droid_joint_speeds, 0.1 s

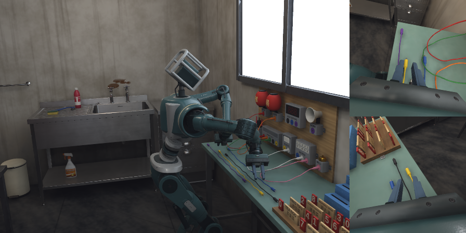R joints 98 62 -126 121 -114 113 -13, 313 -428 62, -21 -75 -63, -96 26 1, 27. L joints 106 -5 -126 111 -76 99 10, 306 120 71, 9 76 -64, 99 -12 -1, 21. Torso joints 349. Base. Camera -369 -1802 717, 19 96 -22, 98 -20 -4

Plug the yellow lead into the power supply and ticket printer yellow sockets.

[-0.23, 0.23, -0.13, -0.34, -0.21, -0.29, -0.04, 0.76, -0.23, -0.07, -0.32, 0.24, -0.59, -0.25, -0.14, 0.77, -0.002, 0.000, 0.000, 0.00]
